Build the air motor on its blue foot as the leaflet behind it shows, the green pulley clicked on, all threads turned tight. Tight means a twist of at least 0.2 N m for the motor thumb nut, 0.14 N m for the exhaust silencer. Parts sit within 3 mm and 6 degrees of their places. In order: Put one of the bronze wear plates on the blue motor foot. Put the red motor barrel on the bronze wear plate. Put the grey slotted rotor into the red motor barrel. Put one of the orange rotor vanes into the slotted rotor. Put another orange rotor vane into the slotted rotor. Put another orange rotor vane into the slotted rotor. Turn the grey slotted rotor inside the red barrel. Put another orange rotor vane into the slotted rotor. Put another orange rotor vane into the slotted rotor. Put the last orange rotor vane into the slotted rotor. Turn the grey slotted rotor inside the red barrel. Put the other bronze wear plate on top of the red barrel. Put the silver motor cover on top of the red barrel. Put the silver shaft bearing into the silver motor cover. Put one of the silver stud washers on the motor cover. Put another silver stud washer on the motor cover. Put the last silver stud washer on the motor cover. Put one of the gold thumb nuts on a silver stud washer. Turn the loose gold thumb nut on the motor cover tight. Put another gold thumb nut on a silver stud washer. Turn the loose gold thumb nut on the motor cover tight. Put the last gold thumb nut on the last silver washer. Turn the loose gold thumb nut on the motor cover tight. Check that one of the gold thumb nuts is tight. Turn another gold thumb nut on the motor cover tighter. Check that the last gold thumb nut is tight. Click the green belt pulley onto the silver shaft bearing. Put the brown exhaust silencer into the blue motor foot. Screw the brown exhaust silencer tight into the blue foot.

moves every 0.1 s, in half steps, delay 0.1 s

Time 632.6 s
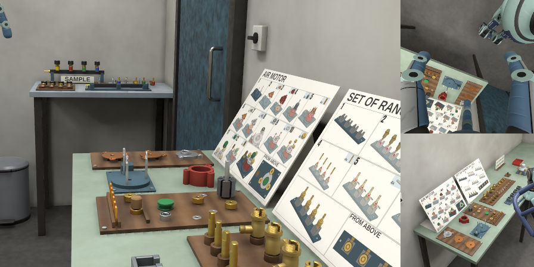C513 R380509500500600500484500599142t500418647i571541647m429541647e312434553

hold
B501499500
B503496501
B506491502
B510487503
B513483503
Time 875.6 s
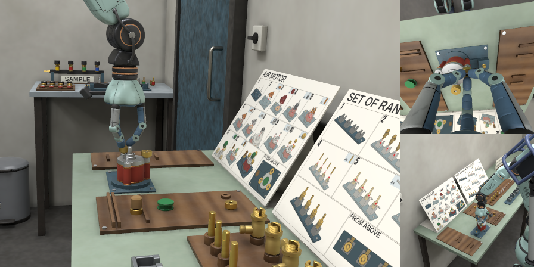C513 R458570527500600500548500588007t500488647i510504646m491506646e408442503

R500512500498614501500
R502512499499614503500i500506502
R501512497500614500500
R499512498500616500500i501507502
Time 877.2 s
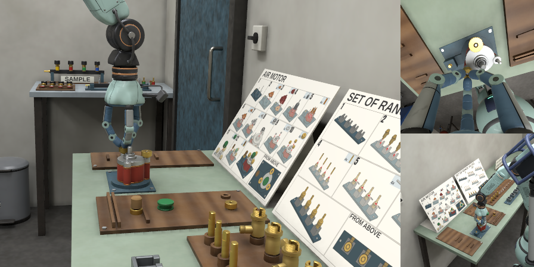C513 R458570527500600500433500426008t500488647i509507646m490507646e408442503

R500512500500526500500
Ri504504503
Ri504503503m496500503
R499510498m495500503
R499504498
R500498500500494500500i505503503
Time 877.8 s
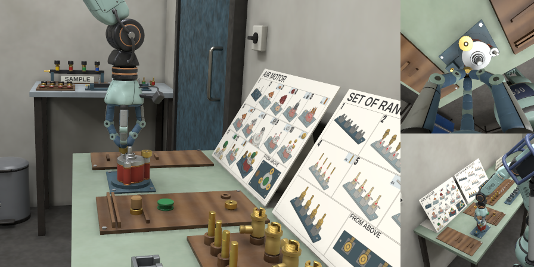C513 R458570527501600500420500440008t500488647i510507646m490506646e408442503

R500498500500456500500
R500500500500414500500i502500501
R500500500500392500500i498497499
R500500500500390500500i497497498m502500499
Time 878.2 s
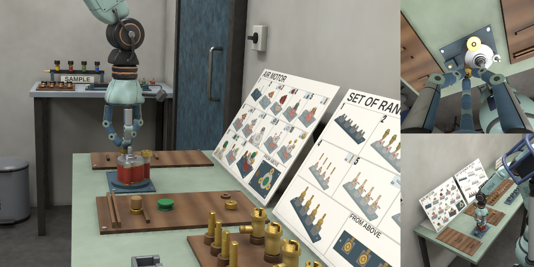C513 R458570527500600500444500417014t500488647i514510649m486506649e407441502

R500500500500388500500i497497498m504500498
R500500500500386500500
R500500500500388500500
R500500500500388500500
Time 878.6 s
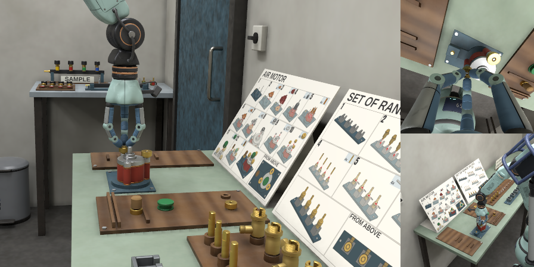C513 R458570527500600500525500403009t500488647i511506647m489506647e407441502

R500500500500388500500
R500500500500388500500
R500502500500386500500
R500502500500386500500
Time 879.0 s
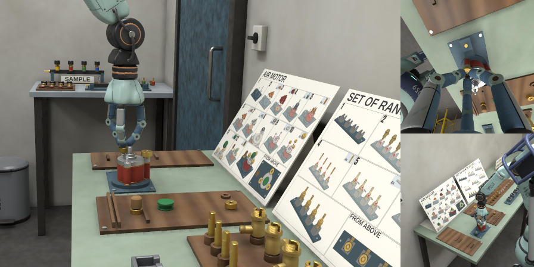C513 R458570527500600500589500454009t500488647i511506647m489506647e407441502

R500500500500388500500
R500500500500390500500
R500500500498390501500
R500500500498390501500
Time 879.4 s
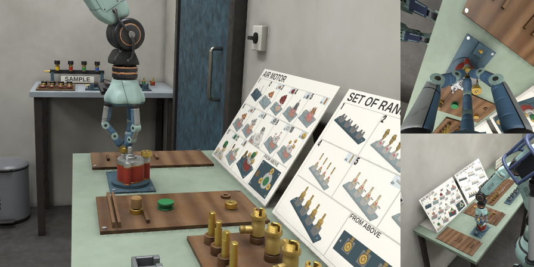C513 R458570527500600500593500537009t500488647i511506647m489506647e407441502

R500500500500386500500
R500500500500388500500
R500500500500388500500
R500500500500386500500
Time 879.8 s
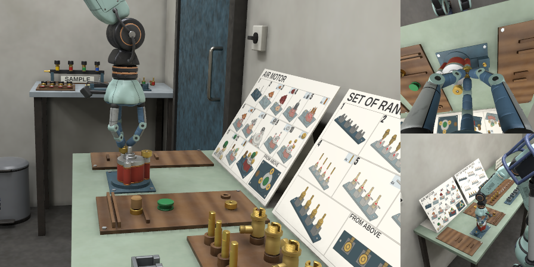C513 R458570527500600499535501594009t500488647i511506647m489506647e407441503

R500500500500388500500
R500500500500388500500
R500500500500388500500
R500500500500390500500
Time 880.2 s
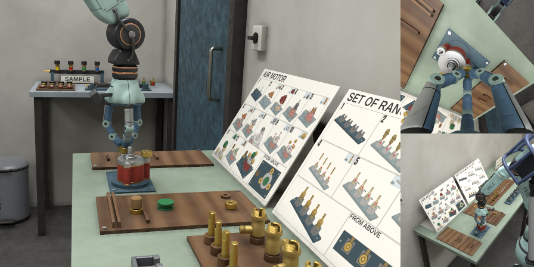C513 R458570527500600500452500588009t500488647i511506647m489506647e407441502

R500500500500390500500
R500500500500386500500
R500500500500388500500
R500502500500396500500
